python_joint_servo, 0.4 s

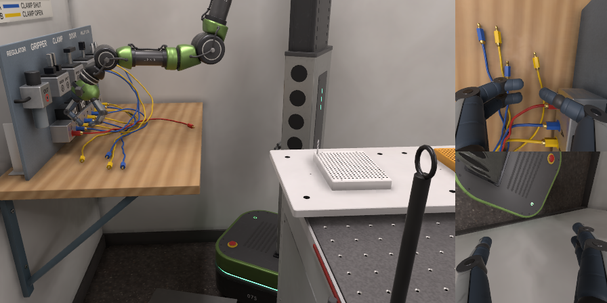R joints 1 -30 44 -22 -29 -10, 5 -217 624, 37 16 -92, 78 48 40, 126, tips 0 -75 146, 12 74 147, -12 74 147. L joints 48 12 82 3 -52 154, 431 643 955, -10 22 -97, 89 46 1, 22, tips 0 20 129, 12 -19 130, -12 -19 130. Torso joints 799. Base. Camera -541 1504 1346, 43 -82 -37, -89 -46 -1
right.servo_j([0.013, -0.516, 0.773, -0.392, -0.513, -0.167])
right.gripper.move(0.126)
right.move_thumb(0.000, -0.075, 0.146)
right.move_index(0.012, 0.074, 0.147)
right.move_middle(-0.012, 0.074, 0.147)
left.servo_j([0.829, 0.212, 1.436, 0.060, -0.902, 2.686])
left.gripper.move(0.022)
left.move_thumb(0.000, 0.020, 0.129)
left.move_index(0.012, -0.019, 0.130)
left.move_middle(-0.012, -0.019, 0.130)
torso.move(0.799)
base.move(0.000, 0.000, 0.000)

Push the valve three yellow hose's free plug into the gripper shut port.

right.servo_j([0.013, -0.516, 0.772, -0.393, -0.513, -0.166])
left.servo_j([0.870, 0.349, 1.068, -0.037, -0.682, 2.803])
